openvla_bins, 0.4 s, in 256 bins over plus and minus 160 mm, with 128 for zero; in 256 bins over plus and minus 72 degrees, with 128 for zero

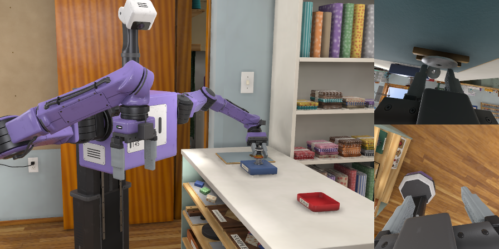R -123 106 985, -1 98 17, -61 13 -79, 94. L 352 146 1984, 11 77 -63, 99 -1 16, 38. Base. Camera 506, 1 -99 -17

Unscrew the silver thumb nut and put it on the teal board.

128 128 128 128 128 128 255 125 128 129 128 128 128 102 128 128 128
